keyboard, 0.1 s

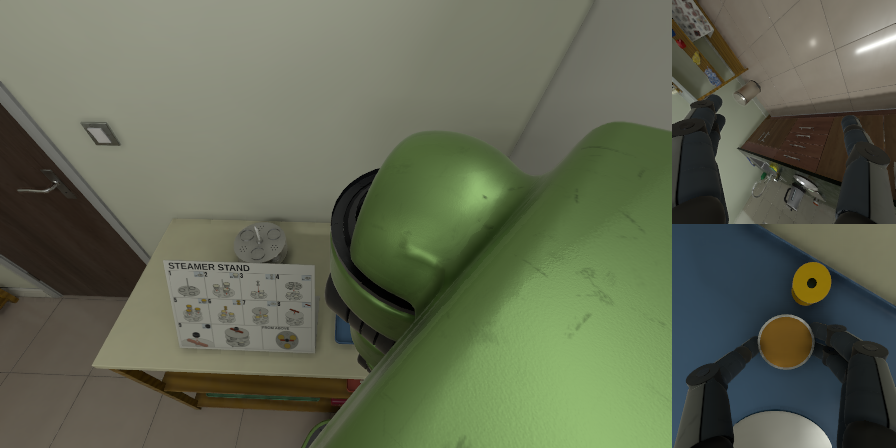R 355 889 536, 25 96 15, 52 0 -86, 48, tips 0 -32 145, 12 34 146, -12 32 146. L -723 702 -334, -58 81 -2, 66 46 -60, 126, tips 0 75 145, 12 -74 147, -12 -74 147. Base. Head -60 49. Camera 932, 0 75 66, 100 0 0

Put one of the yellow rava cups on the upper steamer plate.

R> a16 r9 w3 q1 x15
